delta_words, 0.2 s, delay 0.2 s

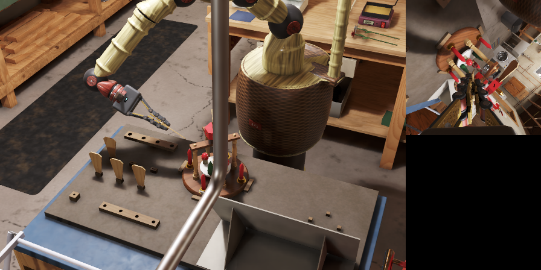R -156 1043 1383, 83 45 -35, 56 -63 53, 2. Base. Camera 1245, -2 62 79, 100 3 0

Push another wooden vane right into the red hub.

R right 33 up 12 away 1 cw 9 tipright 16 close 2 B500500500
